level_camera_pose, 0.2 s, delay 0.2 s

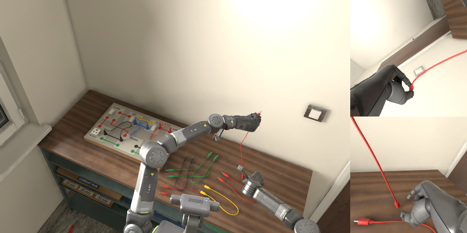R 409 1481 922, -23 88 42, 84 -5 54, 22, tips 15 21 124, 15 73 125, 7 44 74, -10 40 66, -22 39 60. L 395 1096 1013, 67 8 74, -74 0 67, 2, tips 12 -34 125, 16 -56 126, 7 -46 62, -10 -43 56, -22 -42 51. Base. Camera 2364, 1 74 68, 100 -2 0
R602870481477588542584495554022t500500500i500500500m500500500r500500500l500500500 L599774503567508574426500567002t500500500i500500500m500500500r500500500l500500500 B500500500

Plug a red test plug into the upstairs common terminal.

R599872485481590539584494555023r500500499 L599774503567509574426500567000t502484495i502513495
